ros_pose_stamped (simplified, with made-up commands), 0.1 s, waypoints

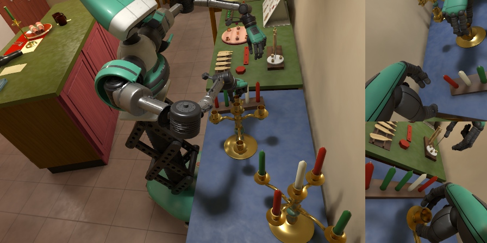R 396 64 202, 2 1 -100, 43 91 1, 35, tips 15 22 124, 24 72 126, 7 72 125, -10 39 62, -21 39 56. L 479 306 275, 0 0 -100, -50 86 0, 42, tips 16 -18 124, 23 -75 125, 6 -75 125, -10 -40 66, -21 -39 60. Base. Camera 503 -862 1022, -29 65 -70, 96 20 -22
right_pose: {position: {x: 0.3958, y: 0.0639, z: 0.2016}, orientation: {x: 0.218, y: 0.976, z: 0.005, w: 0.009}}
right_gripper: {position: 0.0354}
right_thumb: {thumb_x: 0.0148, thumb_y: 0.0217, thumb_z: 0.1241}
right_index: {index_x: 0.0240, index_y: 0.0718, index_z: 0.1257}
right_middle: {middle_x: 0.0066, middle_y: 0.0723, middle_z: 0.1254}
right_ring: {ring_x: -0.0096, ring_y: 0.0395, ring_z: 0.0621}
right_little: {little_x: -0.0213, little_y: 0.0392, little_z: 0.0558}
left_pose: {position: {x: 0.4791, y: 0.3064, z: 0.2750}, orientation: {x: -0.260, y: 0.966, z: -0.001, w: 0.001}}
left_gripper: {position: 0.0422}
left_thumb: {thumb_x: 0.0157, thumb_y: -0.0179, thumb_z: 0.1241}
left_index: {index_x: 0.0232, index_y: -0.0751, index_z: 0.1252}
left_middle: {middle_x: 0.0060, middle_y: -0.0751, middle_z: 0.1255}
left_ring: {ring_x: -0.0098, ring_y: -0.0405, ring_z: 0.0657}
left_little: {little_x: -0.0212, little_y: -0.0387, little_z: 0.0599}
base: {forward: 0.0000, left: 0.0000, turn_left: 0.000}

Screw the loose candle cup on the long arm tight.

right_pose: {position: {x: 0.3963, y: 0.0646, z: 0.2020}, orientation: {x: 0.116, y: 0.993, z: 0.007, w: 0.007}}
right_gripper: {position: 0.0349}
right_thumb: {thumb_x: 0.0143, thumb_y: 0.0213, thumb_z: 0.1233}
right_index: {index_x: 0.0239, index_y: 0.0717, index_z: 0.1259}
right_middle: {middle_x: 0.0066, middle_y: 0.0723, middle_z: 0.1255}
right_ring: {ring_x: -0.0097, ring_y: 0.0401, ring_z: 0.0650}
right_little: {little_x: -0.0212, little_y: 0.0391, little_z: 0.0572}
left_pose: {position: {x: 0.4788, y: 0.3059, z: 0.2749}, orientation: {x: -0.255, y: 0.967, z: 0.005, w: -0.001}}
left_thumb: {thumb_x: 0.0157, thumb_y: -0.0177, thumb_z: 0.1240}
left_index: {index_x: 0.0231, index_y: -0.0756, index_z: 0.1252}
left_middle: {middle_x: 0.0058, middle_y: -0.0754, middle_z: 0.1246}
left_ring: {ring_x: -0.0099, ring_y: -0.0406, ring_z: 0.0653}
left_little: {little_x: -0.0209, little_y: -0.0387, little_z: 0.0599}
base: {forward: 0.0001, left: -0.0001, turn_left: 0.000}
